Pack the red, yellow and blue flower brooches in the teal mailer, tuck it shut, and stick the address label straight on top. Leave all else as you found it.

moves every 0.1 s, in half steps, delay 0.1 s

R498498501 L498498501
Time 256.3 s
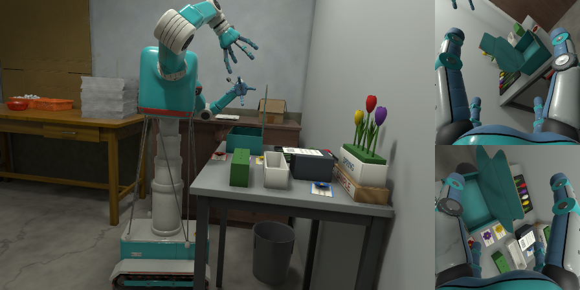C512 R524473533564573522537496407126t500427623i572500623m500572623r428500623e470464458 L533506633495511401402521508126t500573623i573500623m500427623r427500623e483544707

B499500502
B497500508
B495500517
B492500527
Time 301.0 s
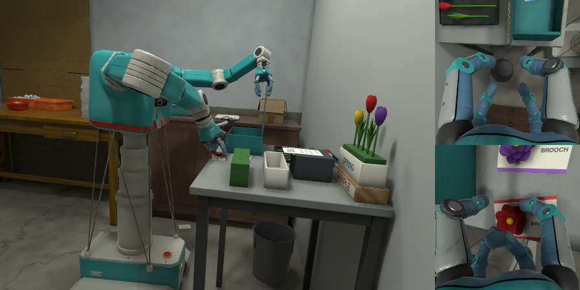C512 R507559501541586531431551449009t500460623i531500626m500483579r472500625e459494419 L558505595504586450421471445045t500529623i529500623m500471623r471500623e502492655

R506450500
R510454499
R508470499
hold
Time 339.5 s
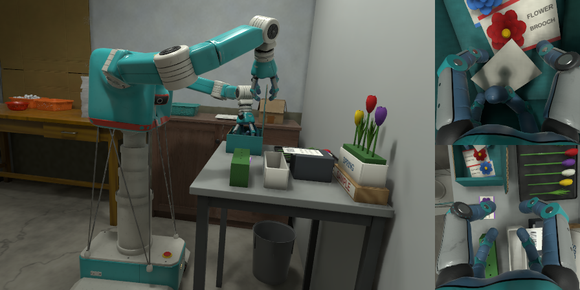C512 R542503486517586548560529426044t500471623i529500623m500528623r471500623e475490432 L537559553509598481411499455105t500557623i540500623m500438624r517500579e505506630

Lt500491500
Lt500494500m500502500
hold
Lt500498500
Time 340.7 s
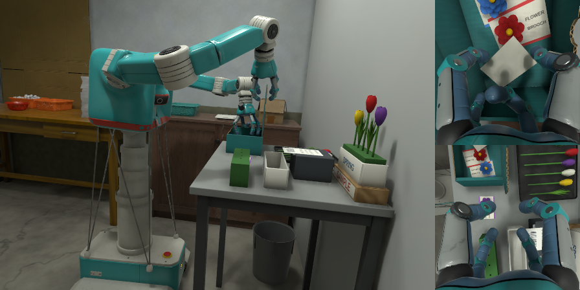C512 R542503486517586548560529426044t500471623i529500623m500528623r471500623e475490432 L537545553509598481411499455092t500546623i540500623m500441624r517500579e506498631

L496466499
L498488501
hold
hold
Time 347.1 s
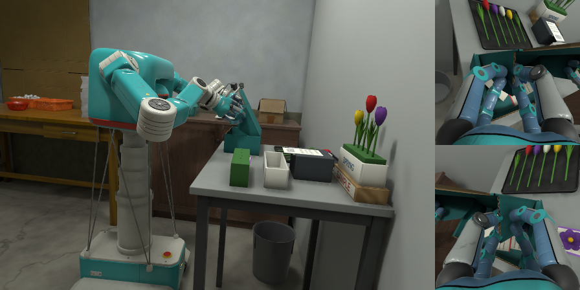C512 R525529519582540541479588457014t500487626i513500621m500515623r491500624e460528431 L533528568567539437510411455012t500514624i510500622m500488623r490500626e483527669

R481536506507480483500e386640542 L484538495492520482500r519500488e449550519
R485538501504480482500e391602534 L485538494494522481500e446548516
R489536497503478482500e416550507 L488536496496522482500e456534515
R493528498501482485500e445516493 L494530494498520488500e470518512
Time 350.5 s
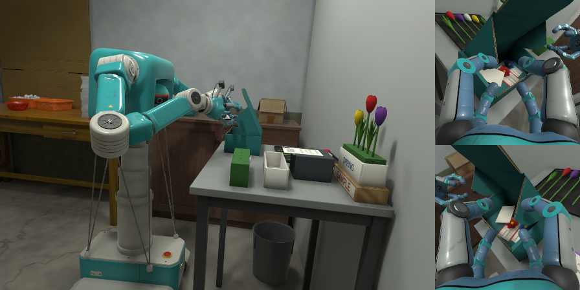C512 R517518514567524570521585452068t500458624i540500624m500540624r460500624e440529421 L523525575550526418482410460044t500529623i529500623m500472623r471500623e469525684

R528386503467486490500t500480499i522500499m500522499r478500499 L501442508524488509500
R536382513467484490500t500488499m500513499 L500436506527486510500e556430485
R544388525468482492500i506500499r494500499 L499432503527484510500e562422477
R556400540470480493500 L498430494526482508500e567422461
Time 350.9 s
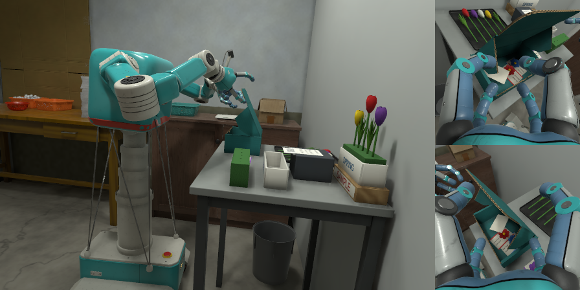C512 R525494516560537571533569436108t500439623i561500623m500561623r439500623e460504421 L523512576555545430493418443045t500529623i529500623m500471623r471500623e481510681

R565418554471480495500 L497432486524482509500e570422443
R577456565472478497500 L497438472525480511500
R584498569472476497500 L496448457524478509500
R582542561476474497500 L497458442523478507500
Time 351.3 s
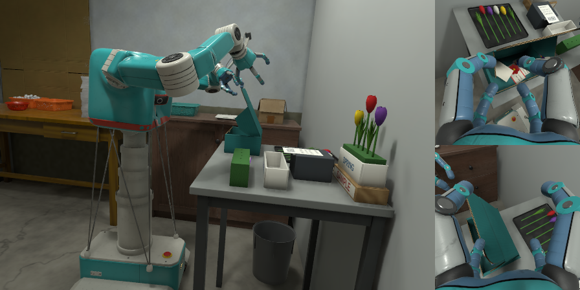C512 R541485530549551571546554429109t500438623i561500623m500561623r439500623e481493438 L523499571561560448508430429045t500529623i529500623m500471623r471500623e497494665

R572572550478474499500 L499470435522476508500
R562592534479474501500 L500480430521476506500
R551602521480474503500 L502488432519476506500
R544608513480474504500 L504494437516476505500
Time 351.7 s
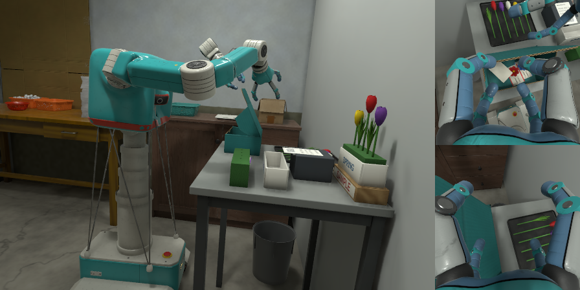C512 R555505538534562571560543433109t500438623i561500623m500561623r439500623e490498452 L524495556564570469525443422045t500529623i529500623m500471623r471500623e506481639

R540606506483474506500 L507494445514480504500e500440418
R537592502487476506500 L506492456511484501500e492430444
R532574500489480506500 L506488466508486499500e489442453
R525554500491484503500 L504488475504488501500e490460463
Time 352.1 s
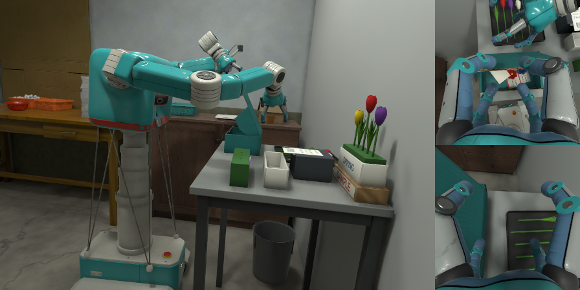C512 R563525539518570569570540441109t500438623i561500623m500561623r439500623e494503464 L525494546566574485537451421045t500529623i529500623m500471623r471500623e505468624

R519536500494490502500 L503488484503492501500e491472473
R509514501498496501500 L499490492e495484491
hold
hold
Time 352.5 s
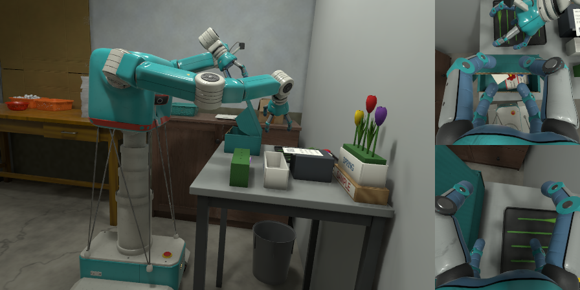C512 R566531539514572568572540443109t500438623i561500623m500561623r439500623e495504469 L526493544566574488540452422045t500529623i529500623m500471623r471500623e504464620

hold
R497514505 L500512494502500499500t500496500i496500500m500504500r504500500
R495530510 L501526489t500495500i495500500m500505500r505500500
R492536513 L505530490503500501500t500495500i495500500m500505500
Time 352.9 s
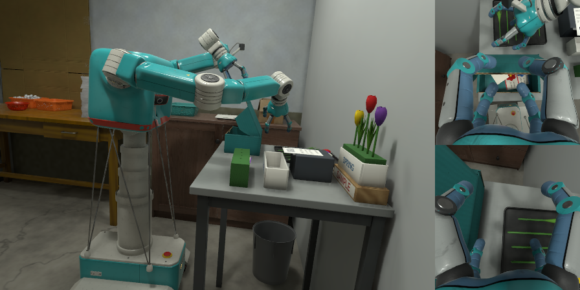C512 R566534540514572568572540443109t500438623i561500623m500561623r439500623e495505470 L526496543566574489540453422039t500526623i527500623m500473623r473500623e504466619

R492530513 L509526495t500495500i495500500m500505500r505500500
R488520508 L510524499t500495500i495500500m500505500r505500500
R485510505 L510520499t500495500i495500500m500505500r505500500
R488504502 L506512498t500495500i495500500m500505500r505500500
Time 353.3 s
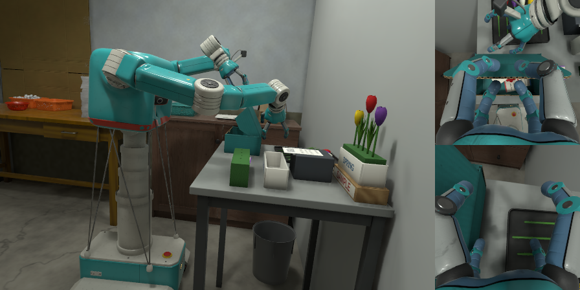C512 R564540542514572568572540443109t500438623i561500623m500561623r439500623e494509469 L529502542566575489540453421028t500520623i521500623m500479623r479500623e505469619

Lt500495500i495500500m500505500r505500500
Lt500495500i495500500m500505500r505500500
Lt500495500i494500500m500506500r505500500
Lt500495500i494500500m500506500r505500500
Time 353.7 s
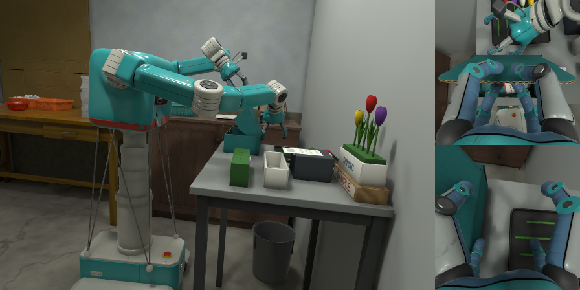C512 R563540542514572568572540443109t500438623i561500623m500561623r439500623e494509469 L529503542566575489540453421016t500514623i516500624m500484624r484500623e505469619

Rr499500500 L498498501499500498500t500495500i494500500m500506500r505500500
L494498502498500494500t500495500i494500500m500506500r505500500
L492500501498500488500t500495500i494500500m500506500r506500500
L488504502496500480500t500500499i493500499m500502499r506500499
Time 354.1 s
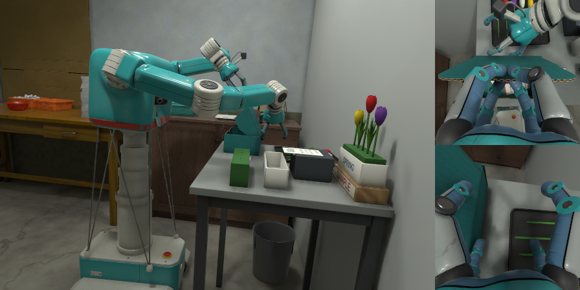C512 R563540542514572568572540443110t500438623i561500623m500561623r438500623e494509469 L528503542569571489538451422007t500510624i510500624m500489625r489500624e505469619

L484508503496502476500t500497499i496500498m500504498r503500499
L480512504497500472500t500493496i491500494m500510494r507500495
L480516503496500468500t500489494i486500491m500515492r512500492e497496486
L478520503495500466500t500487493i483500490m500517490r515500491e494480483
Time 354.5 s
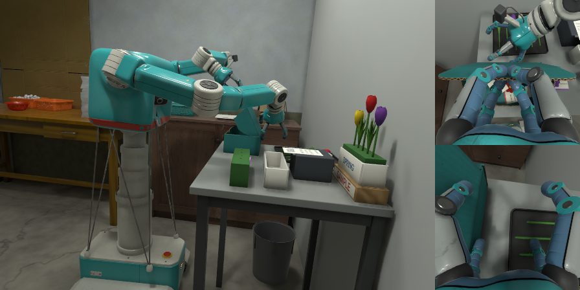C512 R563540542514572568572540443110t500438623i561500623m500561623r438500623e494509469 L525505543583555487527441423006t500509624i509500624m500490624r490500623e505469618

L478522503493500466500m500517490e492476475
L480528503494500468500t500488494e490482465
L482532504495500472500e491492461
L488536502496502476500e490496459
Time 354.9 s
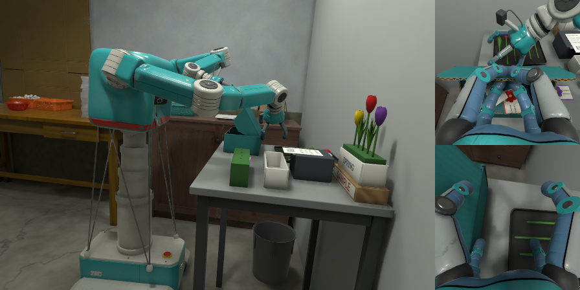C512 R563540542514572568572539443110t500438623i561500623m500561623r439500623e494509469 L520510544593533484512433427005t500509624i509500624m500491623r491500623e503465611

L494540502497500480500e490496457
L498540501499500485500e487496456
L503540501501500489500e486496458
L508536499e489500468
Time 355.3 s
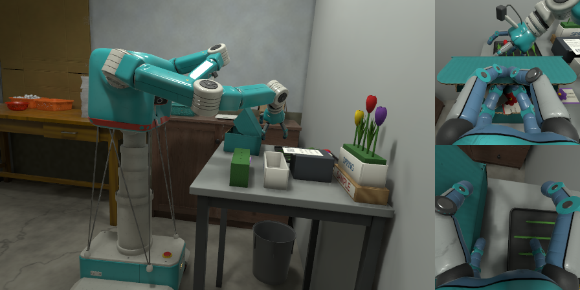C512 R563540542514572568573539443110t500438623i561500623m500561623r440500624e494509469 L519518544596521483502431428002t500507623i508500623m500491623r491500623e500464602

Rr497500499 L511532501500498500500e489498472
Rr496500499 L511522501e492498484
hold
Rr494500498
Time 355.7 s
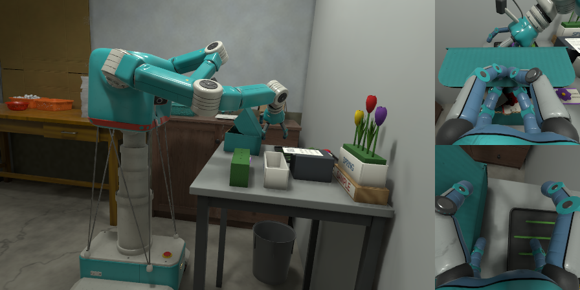C512 R563540542514572568573539443110t500438623i561500623m500561623r441500624e494509469 L519521544597518483501431428004t500507623i509500623m500489625r489500624e498463597

hold
Rr494500498 Lt500491494r516500490
R494496502500500500500r493500498 L507512502t500495496i489500494m500513492r511500493e500500500
R494496502500498500500 L507516502501502504500t500504499i500500498m500502496r501500497e496496495
R494496502500498500500r492500498 L511520501t500509501i507500500m500495498r495500499e495498491
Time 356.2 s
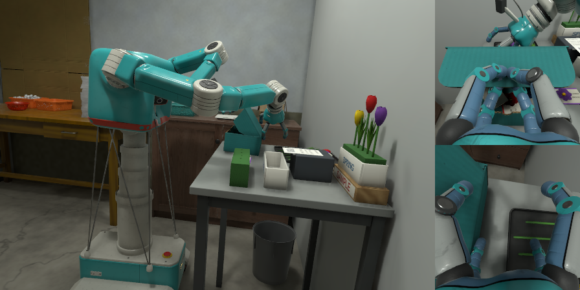C512 R563540542514572568574538444110t500438623i561500623m500561623r441500624e494509469 L519522544597518483500431428006t500508622i509500622m500488624r489500624e497462596

R496496501499500498500 L515522499499500503500t500510502i508500501m500494499r494500499e497502491
R494498502499500498500r492500498 L516518499t500510502i508500502m500495499r494500499
R492498503497498499500r493500498 L514514497t500507501i507500502m500497499
L513512500500500500500i506500503
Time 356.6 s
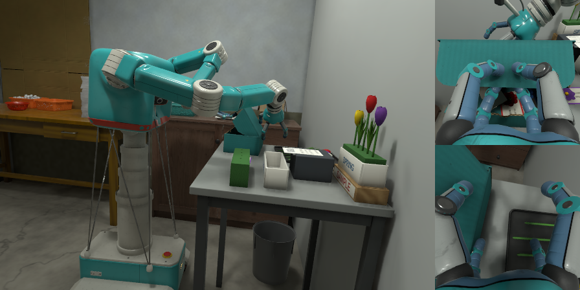C512 R563539542515572568576536445110t500438623i561500623m500561623r439500623e494509468 L522526543597518482500430428024t500519623i516500622m500481624r482500623e497464595

R494498502499498498500r493500498 L513510500i505500503
R494498502499496498500 L512508498t500497499i499500500m500506497r504500498
R494498502 L510506499t500490497i490500496m500514494r513500495
R494500502500498500500 L508506499t500485493i482500491m500523488r521500489
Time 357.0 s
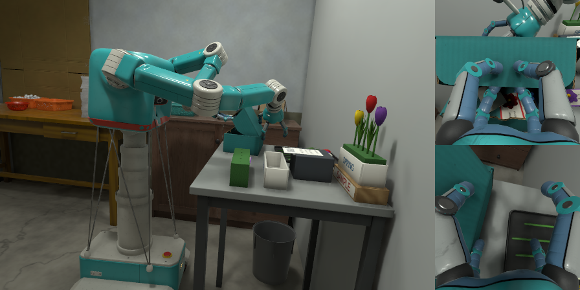C512 R563539543515572568577534447108t500440623i561500623m500561623r437500623e494509468 L523527543597516482498430429027t500520623i518500622m500480624r481500623e497465594

R494500500t500498500r496500499 L508506499503498503500t500481490i477500487m500527484r525500485
Rt500497500 Lm500526485r524500486
Rr497500499 Lt500483491i478500488m500524486r521500488
Rt500496500 Lt500484492r521500488
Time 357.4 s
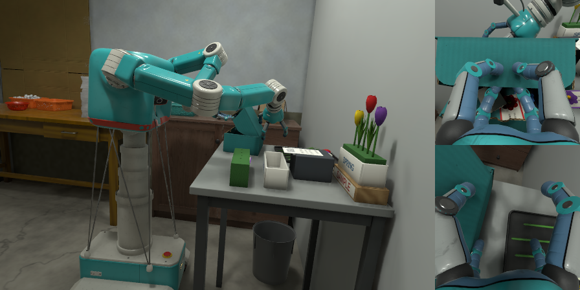C512 R563539543515571568578534447107t500441624i561500623m500561623r437500623e494509468 L523527543597514482497430429020t500517621i515500620m500483623r484500622e497465594

Rr498500499 Lt500484492i479500489m500525485r522500487
R492502501497500499500t500495499 L508510504503502509500t500486493i482500490m500523486r520500488e500492506
R490500501496502495500 L506514511505508515500t500496498i494500497m500510494r508500495e495472510
R490500501496500493500t500494499r498500499 L504518513507510521500t500509501i510500502m500493499r492500500e494468515
R491500503496498495500t500494499 L506522513508504523500t500515502i517500504m500486500r486500501
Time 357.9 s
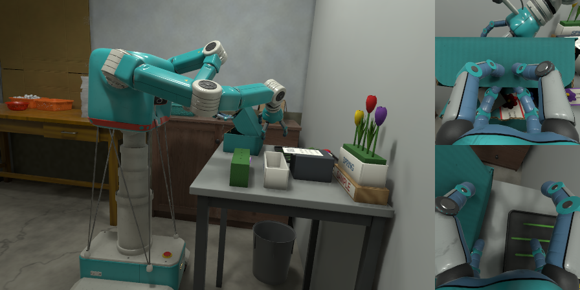C512 R562538542518571567578531446107t500440624i561500623m500561623r438500623e493510466 L522528543596518477496430428022t500517621i514500619m500481623r481500623e496461595

R491500503496496495500 L508522510508498525500t500517503i520500505m500486500r486500500
R491502503496492495500 L501518504507498527500t500514503i520500505m500488500r488500500
R489502504496490493500t500493499 L494514502507500527500t500510501i515500503m500495500r496500500
R487502506495490491500r501500500 L492514503507500527500t500505501i511500502m500500501
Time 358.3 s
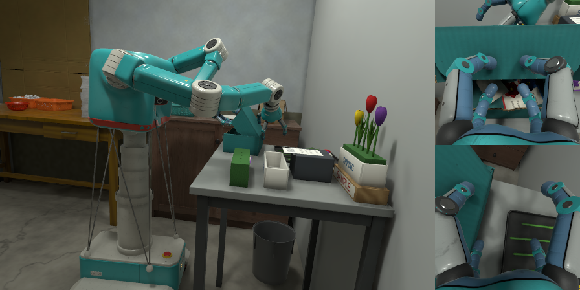C512 R562538543519572567581528448108t500440624i561500623m500561623r436500622e493509465 L522533545591535478507434425054t500534623i531500622m500467623r467500623e497459599

R487502506495488491500t500493498r502500501 L492514503507498527500t500497499i499500500m500504499r504500499
R485502505496486489500t500492498 L492514503507498527500t500488497i487500497m500513497r512500497
R485502505496484487500r502500501 L492516503507500527500t500481494i476500492m500522492r521500492
R487502504494484487500t500493498 L490516501504500526500t500482494i476500491m500522491r523500491e501490516
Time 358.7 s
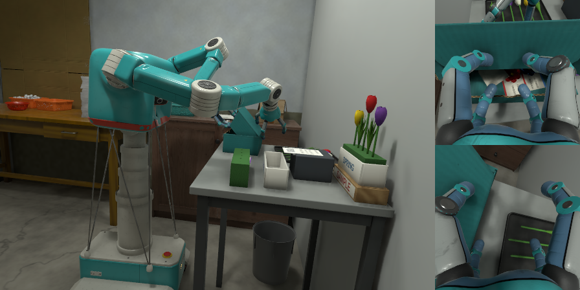C512 R560537544520571567586520453110t500437623i561500623m500561623r437500623e493510464 L520537546582553480520441422042t500529622i527500621m500474621r473500621e498458604

R487502504494484487500 L491514503506498523500t500493499i490500497m500510497r510500497e503496516
R484502503495482485500t500497499 L492512503505498521500t500515506i517500506m500483506r484500506e508508518
R486502503495482485500 L494514502504500520500t500521507e511516520
R486504503493482485500t500499500 L496516501503500516500t500521505i519500506
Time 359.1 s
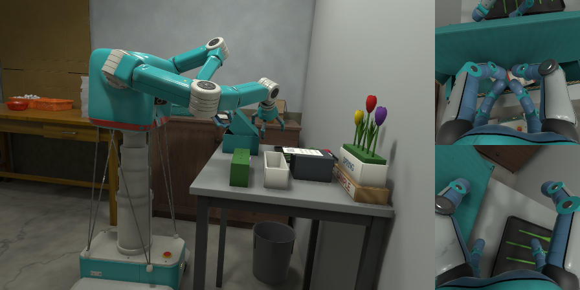C512 R558537545519571568592511463112t500436622i561500623m500561623r438500623e492510464 L517541546572567483529448420030t500524621i518500619m500480620r480500620e499458607

R484508501492482484500t500498500 L498516501502500512500t500514502i514500503r492500502
R483510499492482484500 L496522499501500510500i512500502m500488503
R484514497491484486500 L496524499501500508500t500504501i511500502m500484505
R488518496492486490500t500491499 L497526497t500499500i510500501m500480505
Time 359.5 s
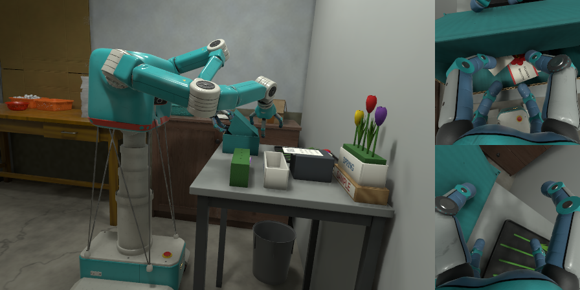C512 R556535546520571568596500472104t500443624i561500623m500561623r438500623e492510463 L516542547568572484532452419046t500540624i530500623m500481619r469500623e500459609

R489520493493488492500t500488498 L499528496t500493499m500478506
Rt500486498 Lt500492499i509500501m500475507
R493522492t500484497 L499528498t500493499m500472507r497500501
Rt500482497 Lm500469507
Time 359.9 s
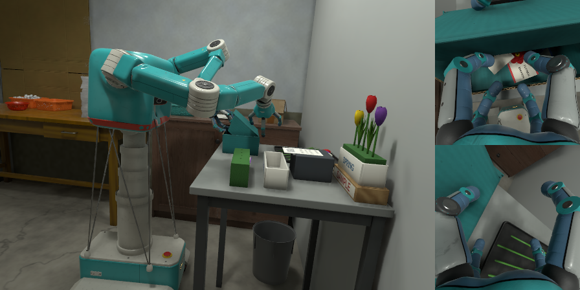C512 R555535547520570568597497476101t500446624i561500623m500561623r438500623e492510462 L516542547567572484533452418040t500534624i532500623m500481618r470500623e500459609

Rt500480497 Lm500466507
R493522492494494500500t500479496 L499524498m500464506r496500501
R492522494494494502500t500478495 L500514500m500461506
R488522496493494504500t500477494 L500506500499498503500i506500500m500458506
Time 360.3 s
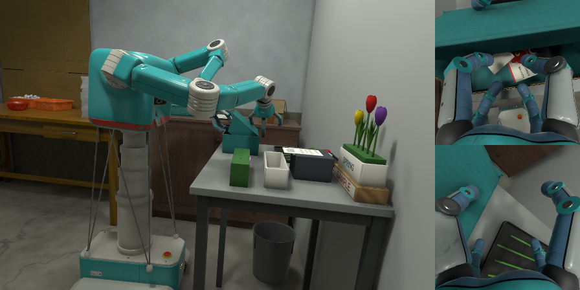C512 R555535547519570569597498476103t500445624i561500623m500561623r438500623e492510463 L516542547567573485533452418038t500532623i533500624m500481619r470500623e500459609

R486520496494494506500t500476494 L498496501m500457505
R487518500496494506500t500477494 L499492503498496501500m500459502r501500500
R491516503497494505500 L501492504498492501500
R489514506497494505500t500485495 L497492503498490501500
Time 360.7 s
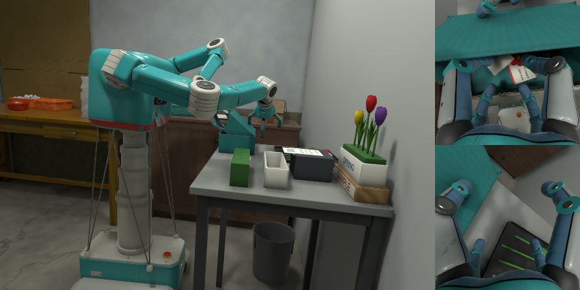C512 R555536546514571569597504477114t500433622i561500623m500561623r438500623e493510464 L515540547567573486535453419059t500532623i534500623m500459626r467500623e499457609

R491512505499496504500t500491497 L494494500497490499500i504500501m500485498
R492506503499498503500t500498499 L491498499497490499500m500498499
Rt500502501 L489504499498490501500i501500500m500507500
R496504501t500506502 L491508499498492501500i500500499m500512500
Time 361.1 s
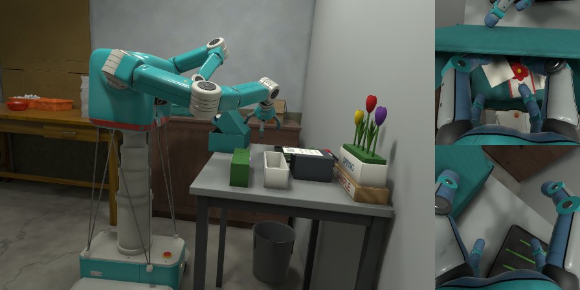C512 R553537547509572569597508479124t500424619i561500623m500561623r438500623e493510465 L514539547568573491542452422076t500532623i536500624m500442624r468500623e499457606

Rt500507502 L493514498498494501500i499500500m500514500e499508484
Rt500508502 L495516497i497500500m500515499
Rt500508502 Li497500500m500515499
Rt500506501 Lt500501500i497500500m500513499
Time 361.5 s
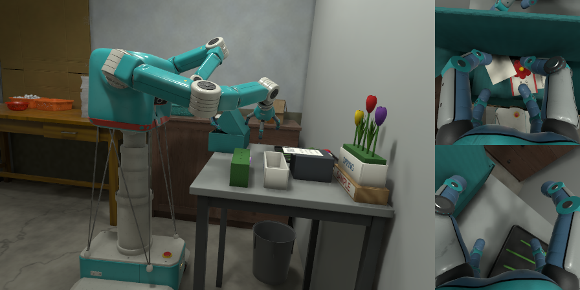C512 R553538547509572569598508479115t500433622i561500623m500561623r438500623e493510465 L512540548568574495544454423059t500531623i534500624m500459624r468500623e498458604

Rt500505501 Li498500500m500509499
Lm500506499
L497498499
Lm500499501
